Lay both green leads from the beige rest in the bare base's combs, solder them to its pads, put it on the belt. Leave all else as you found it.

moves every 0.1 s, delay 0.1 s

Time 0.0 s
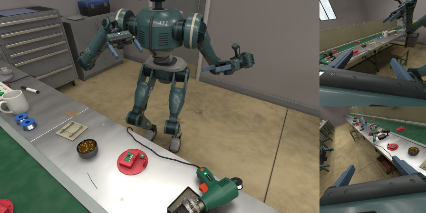C536 R465574453550541424416504447110e389606511 L557592452406506466471540587110e592625533

hold
B503502501
B511508504
B521516507
B531524510
B538530512
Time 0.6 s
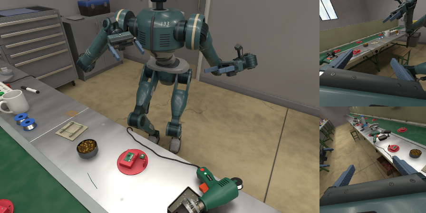C536 R468574446551541424416504445110e391606505 L560592446407506465470540587110e593625529

B542533514
B543533515
B541531514
B536527512
B528521509
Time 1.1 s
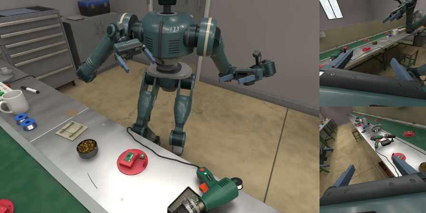C536 R482574418555541427419504441110e402606474 L574592423408506460466540585110e603625509

B518514506
hold
hold
hold
hold
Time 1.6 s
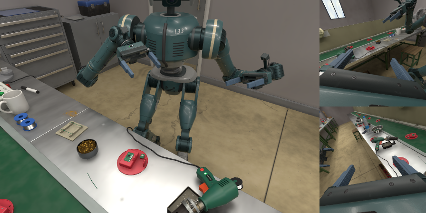C536 R486574411556541428420504440110e406606462 L578592417409506459465540585110e607625501

hold
hold
R491506498501499503460
R480513496503498507460
R467521493504498512460
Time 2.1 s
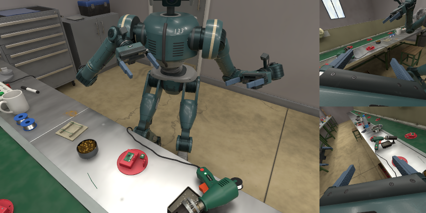C536 R484575410555543429420502440105e405606463 L578592417409506459465540585110e606625501

R458526491505497516460
R453530490506497518460
R452531490507496518460
R451530491506496518460
R451530491506497518460
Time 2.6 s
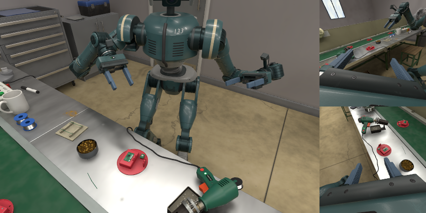C536 R462590405543565438426486434060e393601476 L578592417409506459465540585110e606625501

R451530490506497518460
R451530490507497518468
R450530490507497518500
R451529490506497518500
R451529490506496518500
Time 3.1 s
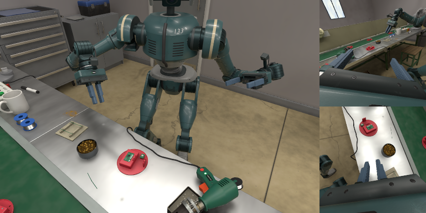C536 R436606400523583448437472427015e387595484 L578592417409506459465540585110e606625501

R450529491506496518500
R451528491506497518500
R452527491506497518500
R458523491505497516500
R465519493504498513500
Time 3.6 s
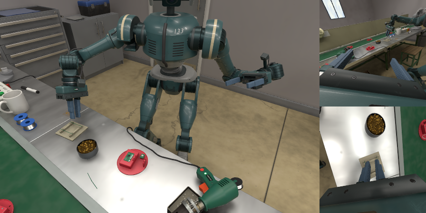C536 R410620395498591459453463420014e386592485 L578592417409506459465540585110e606625501

R476514495503498509500
R484509497502499506500
R492504498
R498501500500500501500
R500500500
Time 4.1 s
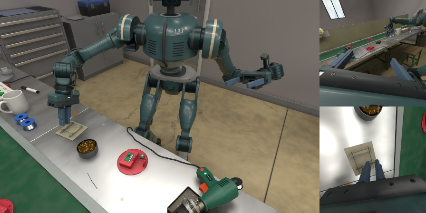C536 R400626394488592463460461417014e386592484 L578592417409506459465540585110e606625501

hold
R500501500
R500508499
R499515497500500501500
R499517496
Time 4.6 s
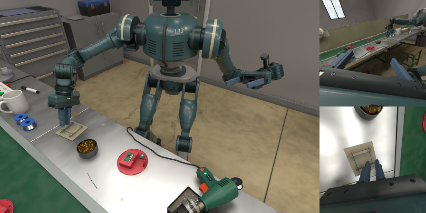C536 R400628393488592463460461417014e386592484 L578592417409506459465540585110e606625501

R499514497
R499511497
R499508497
R500505498
hold
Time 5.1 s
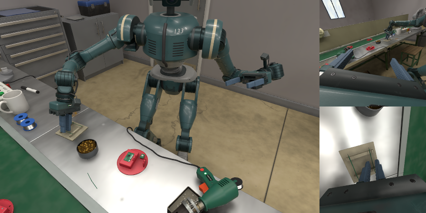C536 R400634392487592463460461417014e387595484 L578592417409506459465540585110e606625501

hold
hold
R500499500500500500486
hold
hold
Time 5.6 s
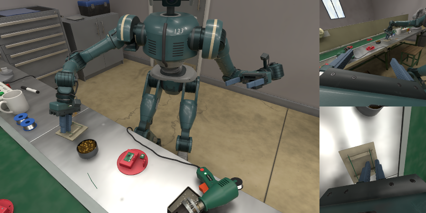C536 R400634392487592463460461417014e387595483 L578592417409506459465540585110e606625501

hold
hold
hold
hold
hold
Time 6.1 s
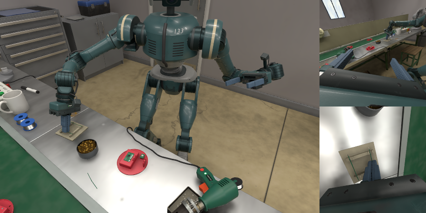C536 R400634392487592463460461417001e387595483 L578592417409506459465540585110e606625501

R500499500
R500491500
R504481498
R516478492500499500500
R531481486
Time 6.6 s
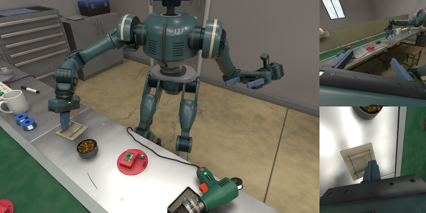C536 R401629391487592463460461417001e387594483 L578592417409506459465540585110e606625501

R542484481500499500500
R547484478500498500500e522505462
R549487477
R549490476500499500500
R549493476500499500500
